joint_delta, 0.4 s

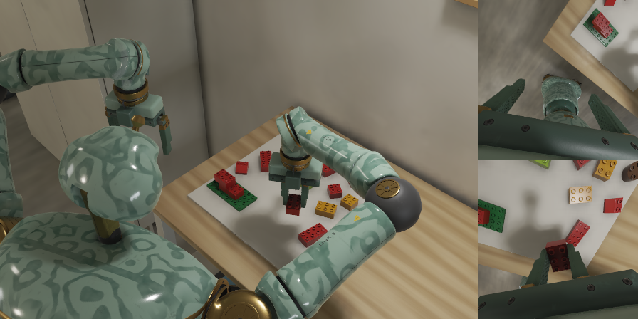R joints 131 37 -111 98 -103 98 18, 559 -186 878, -1 -1 -100, 15 -99 1, 30. L joints 149 34 -100 105 164 -116 108, 467 134 1036, 0 0 -100, 0 -100 0, 110. Torso joints 156. Base. Camera -300 -442 1822, 67 31 -67, 38 -92 -4

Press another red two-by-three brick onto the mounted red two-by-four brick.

R459319514338537479208470 L502500501500502499501500 B500500500
